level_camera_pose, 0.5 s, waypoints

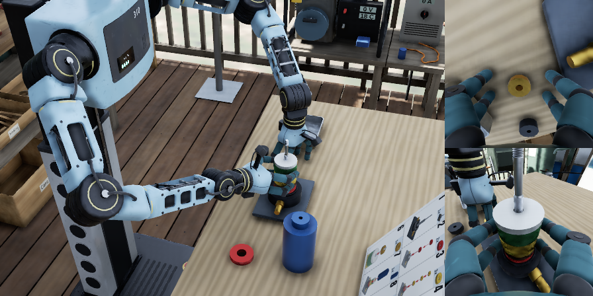R 120 918 1046, 75 36 56, 60 0 -80, 51, tips 18 -33 131, 19 34 131, -19 32 131, -19 -33 131. L 162 1003 1196, 0 100 0, -71 0 -70, 75, tips 18 45 131, 19 -46 131, -19 -46 131, -19 46 131. Base. Camera 1017, -2 62 78, 100 4 0
R530729512575536556560500420051t500500500i500500500m500500500r500500500 L540751549500600500429500430075t500500500i500500500m500500500r500500500 B500500500

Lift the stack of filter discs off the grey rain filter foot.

R530728511575536556560500420036t500508499i500487498m500489498r500511498 L540730547511597477410500457074
